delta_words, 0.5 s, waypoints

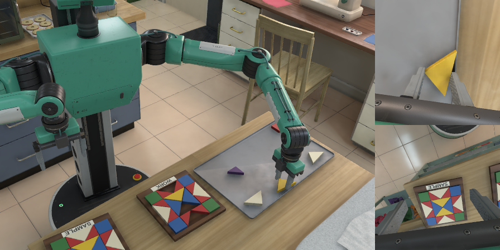R -334 811 855, 0 100 0, 86 0 50, 110. L 385 1043 1012, -1 100 0, 51 1 -86, 44. Base. Camera 1853, 2 62 79, 100 -4 0

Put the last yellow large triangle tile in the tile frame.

R right 0 L left 50 up 41 near 16 ccw 1 close 6 B500500500
